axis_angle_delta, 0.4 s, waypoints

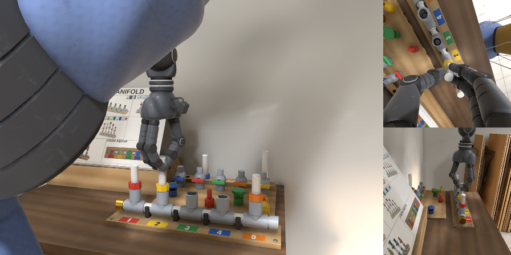R 555 -33 980, 0 0 -100, -97 26 0, 6, tips 0 -15 176, 15 12 177, -15 13 178. Camera -35 -471 1168, 85 51 -14, 51 -86 -1

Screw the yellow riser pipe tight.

position: -0.1 -0.1 0.1; rotation: 0.00 -0.01 -1.00 43.6; gripper: 0.0; thumb: 0.0 1.6 -0.7; index: 0.0 -1.2 -0.5; middle: 0.0 -1.5 -0.6
